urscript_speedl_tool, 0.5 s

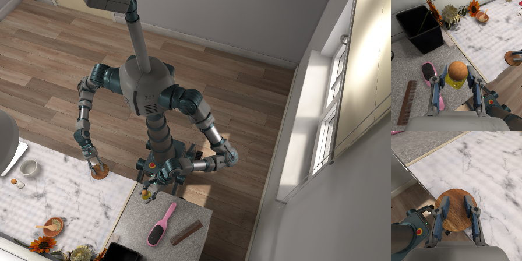R -558 1484 569, 36 58 -73, -89 0 -45, 34. L -243 1296 367, -64 65 -41, -55 -1 84, 42. Base. Camera 1510, 0 87 49, 100 0 0

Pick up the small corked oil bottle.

speedl(in_tool([-0.003, -0.004, -0.003, 0.00, 0.00, 0.00]), a=5) # right
rq_move(165) # right
speedl(in_tool([0.000, -0.001, 0.001, 0.01, 0.00, -0.01]), a=5) # left
rq_move(169) # left
set_base([0.000, 0.000, 0.000])
